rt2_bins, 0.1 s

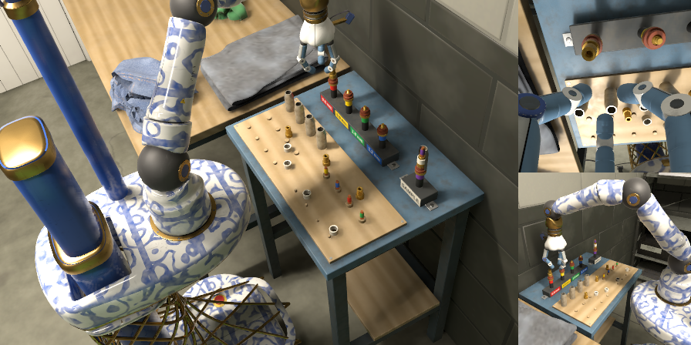R 554 200 158, 1 0 -100, -59 -80 -1, 29, tips 0 -23 147, 19 11 146, -19 12 147. Base. Camera 1 -877 1101, 19 65 -74, 89 -43 -14

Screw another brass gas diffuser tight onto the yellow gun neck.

0 116 125 125 128 128 168 203 128 128 128 128 128 128 128 128 128 128 128 128
